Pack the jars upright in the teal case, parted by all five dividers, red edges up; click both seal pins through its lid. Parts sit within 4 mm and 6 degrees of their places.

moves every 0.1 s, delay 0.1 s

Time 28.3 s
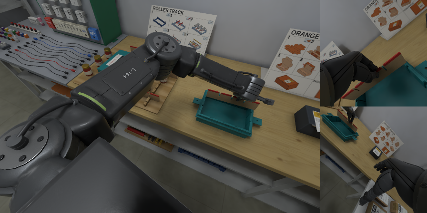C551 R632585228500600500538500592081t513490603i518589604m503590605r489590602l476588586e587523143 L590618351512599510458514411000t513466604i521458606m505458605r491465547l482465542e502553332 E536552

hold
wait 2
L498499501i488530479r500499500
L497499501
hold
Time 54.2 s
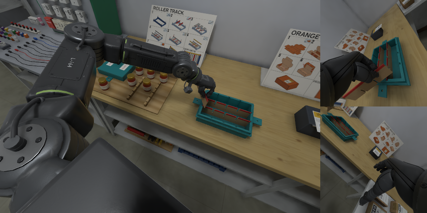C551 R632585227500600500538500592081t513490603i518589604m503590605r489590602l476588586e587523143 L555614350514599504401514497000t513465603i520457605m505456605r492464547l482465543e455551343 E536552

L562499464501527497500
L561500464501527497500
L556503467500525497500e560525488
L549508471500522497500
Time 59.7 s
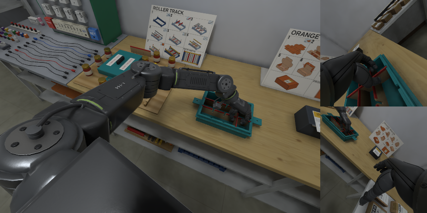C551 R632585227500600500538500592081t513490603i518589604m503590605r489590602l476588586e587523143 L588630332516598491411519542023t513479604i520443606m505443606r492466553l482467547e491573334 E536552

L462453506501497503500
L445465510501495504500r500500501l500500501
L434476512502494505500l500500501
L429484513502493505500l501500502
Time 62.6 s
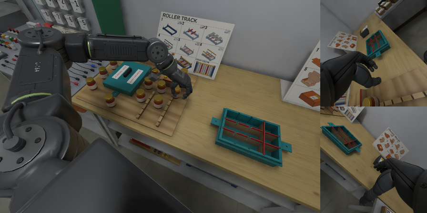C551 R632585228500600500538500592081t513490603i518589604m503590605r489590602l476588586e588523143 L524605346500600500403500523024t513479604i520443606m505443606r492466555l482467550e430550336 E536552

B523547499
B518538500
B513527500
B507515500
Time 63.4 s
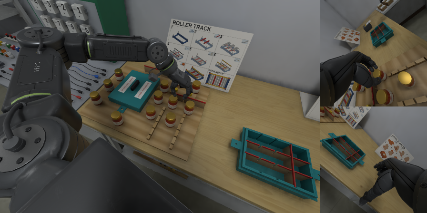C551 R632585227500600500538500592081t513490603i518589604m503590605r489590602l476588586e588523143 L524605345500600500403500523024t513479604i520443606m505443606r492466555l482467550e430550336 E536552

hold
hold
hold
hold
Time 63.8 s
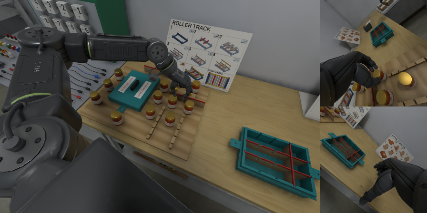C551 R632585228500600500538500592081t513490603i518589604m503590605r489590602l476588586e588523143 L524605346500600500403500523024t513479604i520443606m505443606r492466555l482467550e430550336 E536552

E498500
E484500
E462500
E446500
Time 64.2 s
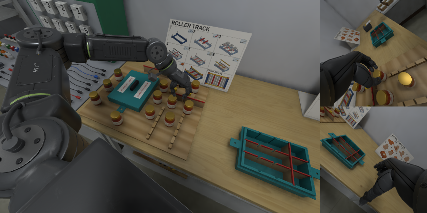C551 R632585229500600500537500593081t513490603i518589604m503590605r489590602l476588586e589523145 L522605346500600500402500522024t513479604i520443606m505443606r492466555l482467550e429550335 E535552

E448500
hold
hold
hold
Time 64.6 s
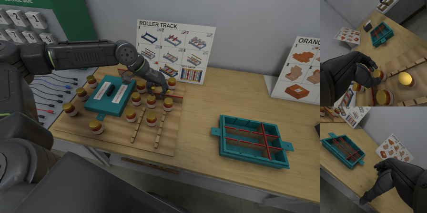C551 R630585255500600500518500598081t513490603i518589604m503590605r489590602l476588586e604523163 L499605348500600500400500502024t513479604i520443606m505443606r492466555l482467550e410550318 E524552

hold
hold
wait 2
L502500501500496500500t500505501i500495500m500495500
L504501504500492499500i500494500
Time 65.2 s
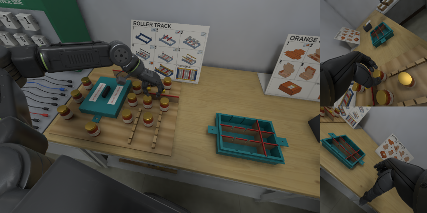C551 R629585258500600500516500599081t513490603i518589604m503590605r489590602l476588586e606523166 L496605348500600500400500500024t513479604i520443606m505443606r492466555l482467550e408550317 E523552

L507503507500486499500t500504500
L510504509500482499500
L512505511500478499500
L513505512501476499500
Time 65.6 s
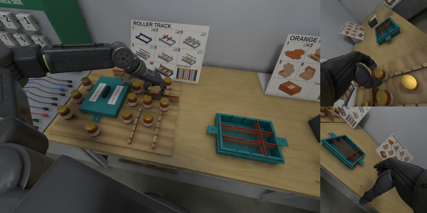C551 R629585258500600500516500599081t513490603i518589604m503590605r489590602l476588586e606523166 L499606350501600500401501486033t512483604i520437606m505438606r492466555l482467550e409550317 E523552

L514505512501475499500
L514505513501474498500
L514505513501474498500
L514505513501474498500e515500510
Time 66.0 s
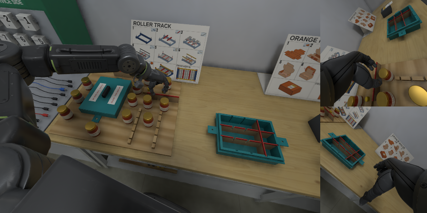C551 R629585258500600500516500599081t513490603i518589604m503590605r489590602l476588586e605523166 L503608354501600500408501460034t512484604i520437606m505438606r492466555l482467550e412550319 E523552

L514505513501474498500
L514505513501474498500
L514505513502474499500
L515505513502474499500
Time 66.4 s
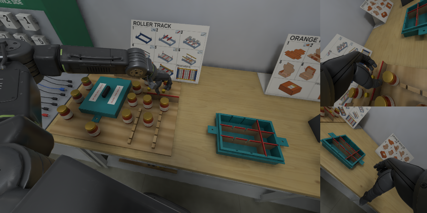C551 R629585258500600500516500599081t513490603i518589604m503590605r489590602l476588586e605523166 L508610358503600502422503437034t512484604i520437606m505438606r492466555l482467550e416550322 E523552

L514505513502474499500
L515505513502474498500
L514506513502474498500
L514507513502474499500e532506513
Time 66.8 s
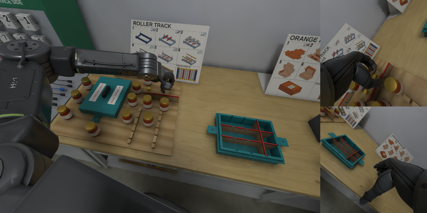C551 R629585258500600500516500599081t513490603i518589604m503590605r489590602l476588586e605523166 L512612362503600504442505419034t512484604i520437606m505438606r492466555l482467550e423553326 E523552

L514511513501474499500
L514515512501474499500
L513522511501477499500
L510529509502481500500
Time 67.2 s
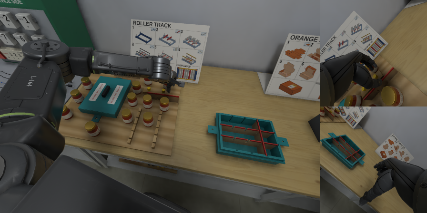C551 R629584258500600500516500599081t513490603i518589604m503590605r489590602l476588586e605523165 L517615366502600505466506406034t512484604i520437606m505438606r492466555l482467550e433555330 E523552

L506530506501487500500
L503527503501493500500
L501518501
hold
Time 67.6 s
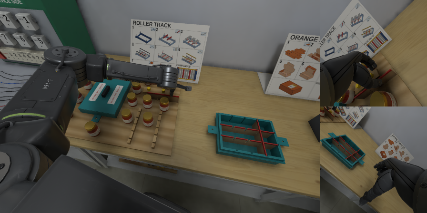C551 R629584258500600500516500599081t513490603i518589604m503590605r489590602l476588586e605523165 L519624368501600506480507402034t512484604i520437606m505438606r492466555l482467550e440560331 E523552

hold
hold
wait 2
L499504499t500495500i500506500m500506500
L498509498
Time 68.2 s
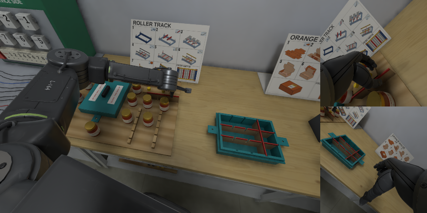C551 R629584258500600500516500599081t513490603i518589604m503590605r489590602l476588586e605523165 L519625368502600507480507402034t512484604i520437606m505438606r492466555l482467550e441562331 E523552

L498515498t500495500i500506500
L498517499t500496500i500507499m500506499e503507499
L499516500t500496500i500506500m500506500e506505500
L499513499t500496500i500506500
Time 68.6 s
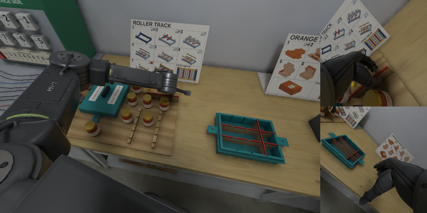C551 R629584258500600500516500599081t513490603i518589604m503590605r489590602l476588586e605523165 L519629368502600507480507402022t513478604i520444606m505444605r492466555l482467550e441564331 E523552

L499508499t500496500i500505500m500505500
Lt500496500i500506500m500505500
Lt500496500i500506500m500505500
Lt500496500i500506500m500505500
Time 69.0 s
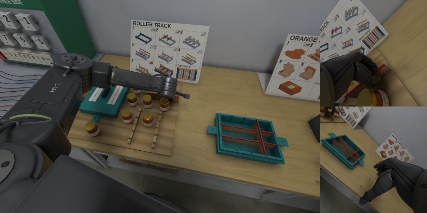C551 R629585258500600500516500599081t513490603i518589604m503590605r489590602l476588586e605523165 L519633368502600507480507402010t513474604i520451606m505451605r492466555l482467550e442565331 E523552

Lt500495500i500505500m500505500
Lt500495500m500505500
Lt500495500
Lt502480491i497512495m499509494r500500499l500500499
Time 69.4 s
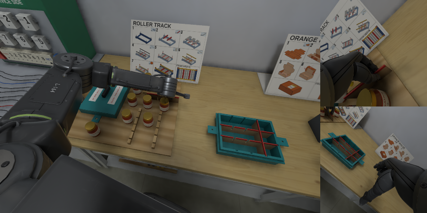C551 R629585258500600500516500599081t513490603i518589604m503590605r489590602l476588586e605523165 L519633368502600507480507402001t513470605i520456606m505456606r492466555l482467550e442565331 E523552

Lt506462475i494522488m498518486r500500497l500500498
L499498500t510453457i491528480m498525478
L499488500t510454459i491527482m499524480l500500498
L499475500i490528481m497525481r500500498l500500498
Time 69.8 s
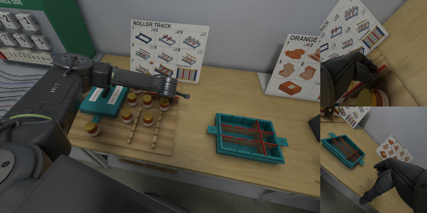C551 R629585258500600500516500599081t513490603i518589604m503590605r489590602l476588586e605523165 L519633368502600507480507402000t513467604i520458605m505458605r492466553l482467548e442565331 E523552

L499461499t509455460m497525480r500500498
L499452499t509456461i490530480r500500498l501500498
L499452499
L499458499r500500498l500499498e495479501
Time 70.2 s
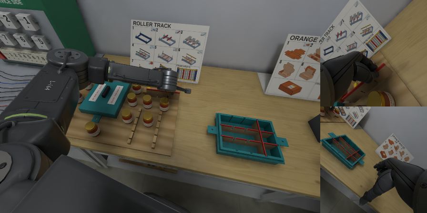C551 R629585258500600500516500599081t513490603i518589604m503590605r489590602l476588586e605523165 L519624368502600507480507402000t514465603i521457606m505457605r492466551l482467546e440561331 E523552

L499472499
L499484499
Lt508456462r500499498l500499498
hold
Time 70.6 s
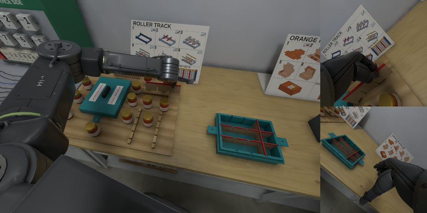C551 R629585258500600500516500599081t513490603i518589604m503590605r489590602l476588586e605523166 L519613368502600507480507402000t514466603i520457606m505458605r492466549l482466544e439556331 E523552

hold
hold
L509499497501504500500r499499499
L521499495501509500500
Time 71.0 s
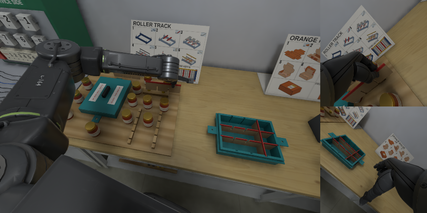C551 R629585258500600500516500599081t513490603i518589604m503590605r489590602l476588586e605523165 L519613368502600507480507402000t514466603i520457606m505458605r492465548l482465543e439556331 E523552

L538499491501515500500
L550500489502520500500e531501505
L559500486502524500500e539500505
L563499485503526499500e542499504
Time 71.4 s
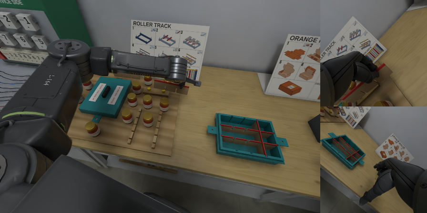C551 R629585258500600500516500599081t513490603i518589604m503590605r489590602l476588586e605523165 L530613366502600508465508407000t514466603i520457606m505458605r491465547l482465543e445556332 E523552

L565499483503527499500
L564499481502528498500
L561499478502528498500
L558499476502528498500
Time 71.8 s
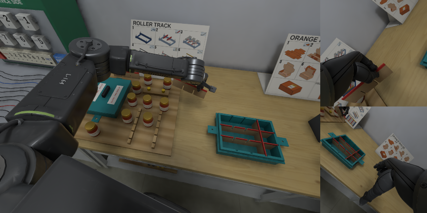C551 R629585257500600500516500599081t513490603i518589604m503590605r489590602l476588586e605523165 L550613361505599509441510420000t514466603i520457606m505458605r491465547l482465543e457556333 E523552

L555499473502528498500e537500496
L552499471502528498500
L548499467502528497500
L543499464502528497500
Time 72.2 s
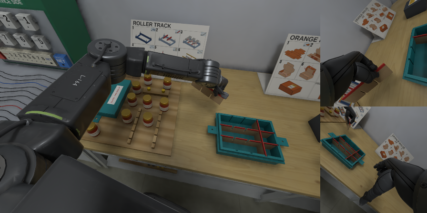C551 R629585258500600500516500599081t513490603i518589604m503590605r489590602l476588586e605523165 L567613352509599509420512441000t514466603i520457606m505458605r491465547l482465543e469556332 E523552

L538499460502528497500
L534499457502528497500
L529499453501528497500e521498494
L525499450501527497500t507456463i489531479r500499500
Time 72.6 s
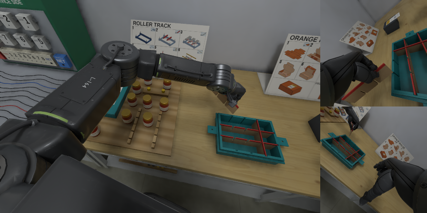C551 R629585258500600500516500599081t513490603i518589604m503590605r489590602l476588586e605523165 L579613340514599507407515467000t514466603i520457606m505458605r491465547l482465543e477557330 E523552

L520499446501527497500
L517499443501528497500
L515499441500528497500
L514500441500527497500
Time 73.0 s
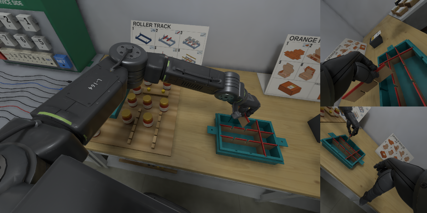C551 R629586258500600500516500599081t513490603i518589604m503590605r489590602l476588586e605523166 L586613324518598504402518495000t513466603i520457606m505457605r491464547l482465543e482557328 E523552

L513503445500525497500
L511508451500523498500
L507513465500517498500
L504517477e510512494
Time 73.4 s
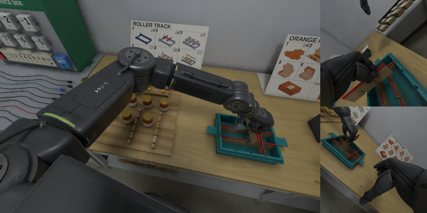C551 R629586258500600500516500599081t513490603i518589604m503590605r489590602l476588586e605523166 L590615308520598499404520521000t513466603i520457606m505457605r491464547l482465543e487559326 E523552

L501514489500505499500
hold
L499503498
hold
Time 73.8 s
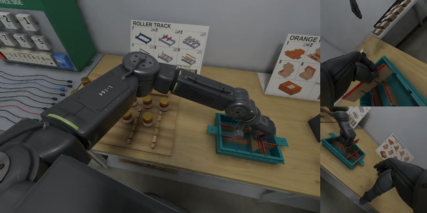C551 R629585258500600500516500599081t513490603i518589604m503590605r489590602l476588586e605523166 L591618304521598497406521527000t513466603i520457606m505457605r491464547l482465543e489561325 E523552

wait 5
L498503499499499500500
L499507499499498500500
L499510499
L499510499500498500500
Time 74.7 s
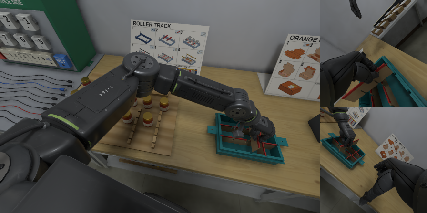C551 R629585258500600500516500599081t513490603i518589604m503590605r489590602l476588586e605523166 L591619304521598497406521526000t513466603i520457606m505457605r491464547l482465543e489562324 E523552

L498509498
L498508497
L498507497
L499506498499500500500
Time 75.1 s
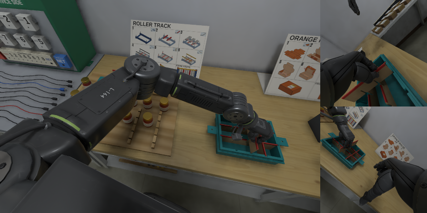C551 R629585258500600500516500599081t513490603i518589604m503590605r489590602l476588586e605523166 L591623303521598497405521525000t513466603i520457606m505457605r491464547l482465543e489564324 E523552

L499508500498500501500
L499510501497500501500
L499515502496500501500
L499519502496500501500
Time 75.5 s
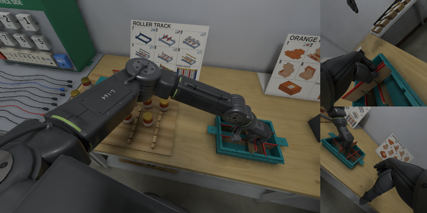C551 R629585258500600500516500599081t513490603i518589604m503590605r489590602l476588586e605523166 L591625303520598496405521524000t513466603i520457606m505457605r491464547l482465543e490566323 E523552

L499521501
L499520500498500500500
L499517500t507457464i489531478
L499513500
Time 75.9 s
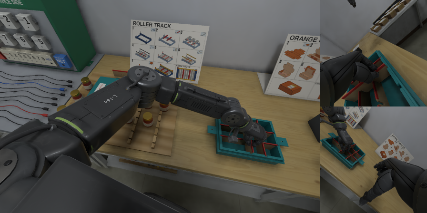C551 R629585258500600500516500599081t513490603i518589604m503590605r489590602l476588586e605523166 L591631304519598492405521524000t513466603i520457606m505458605r491464547l482465543e490571322 E523552

L499508500
hold
hold
hold
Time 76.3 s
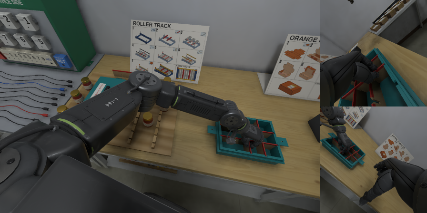C551 R629585258500600500516500599081t513490603i518589604m503590605r489590602l476588586e605523166 L591634304520598491405521523000t513466603i520458606m505458605r491464547l482465543e490574321 E523552

Lt505463475i491525485m498520486e502496500
L498500499500499500500t501486494i497509496m499507496
Lt500501500i500499500m500499500
Lt500501500i500499500
Lt500501500i500498500m500498500
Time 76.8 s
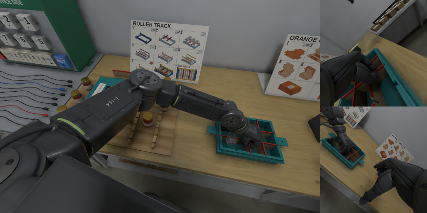C551 R629585258500600500516500599081t513490603i518589604m503590605r489590602l476588586e605523166 L591634304520598491405521523000t513467604i520457606m505457605r491464547l482465543e491572321 E523552

Lt500501500i500498500m500498500
Lt500505500i500493500m500494500r500501501l500501501
L499497499t500512500i500486499m500488499r500500503
L499487500t500516501i500484499m500485500r500501503l500502504
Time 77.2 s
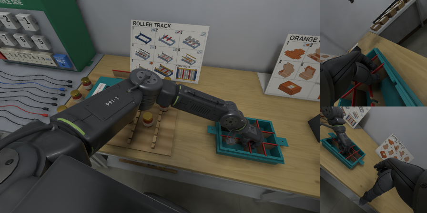C551 R629585258500600500516500599081t513490603i518589604m503590605r489590602l476588586e605523166 L591635304519598491405521523004t513470604i521453606m505453605r491464547l482465543e490572321 E523552

L499474500t500512500i499488499m500487500r500502504
L496456502500499500500t500506500r500502505l501502503
L491445505500498500500r500501504l501500504
L477449516500493501500r500500503
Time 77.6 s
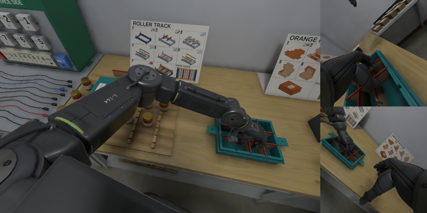C551 R629585258500600500516500599081t513490603i518589604m503590605r489590602l476588586e605523166 L591629304520598492405521522033t513484604i520438605m505438605r492466552l482467547e490569323 E523552

L462461528501488501500e463465520
L449477539501483501500r500500501l500500501e451474520
L441488545500481501500e441482518
L438495548500480502500e438491514
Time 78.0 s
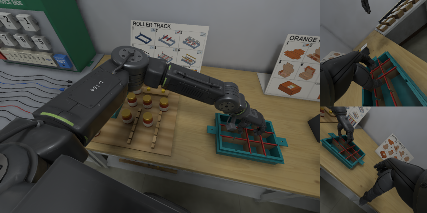C551 R629585258500600500516500599081t513490603i518589604m503590605r489590602l476588586e605523166 L582616311519598495403520513035t513484604i520438605m505437605r492466555l482467550e480558329 E523552

L437498549500479502500e437495510
Re501501501 L437500549500479502500
L436500549500479502500
L436500549500479502500
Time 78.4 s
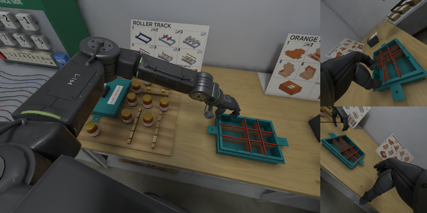C551 R629584258500600500516500599081t513490603i518589604m503590605r489590602l476588586e605523165 L564614326519598499402519492035t513484604i520438605m505437605r492466555l482467550e461555333 E523552

L436500549500479503500
L437500549500479503500
L437500550500479503500
L437500549500479502500
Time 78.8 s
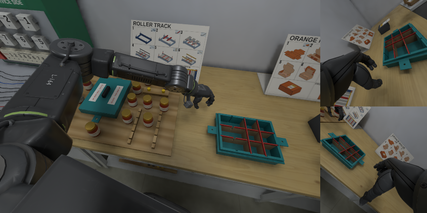C551 R629585258500600500516500599081t513490603i518589604m503590605r489590602l476588586e605523165 L546615342517599503406517470035t513484604i520438605m505437605r492466555l482467550e444556332 E523552

L437500550500479502500e459496488
L437500550500479502500e461493487
L437499550499480502500
L437499550499479502500
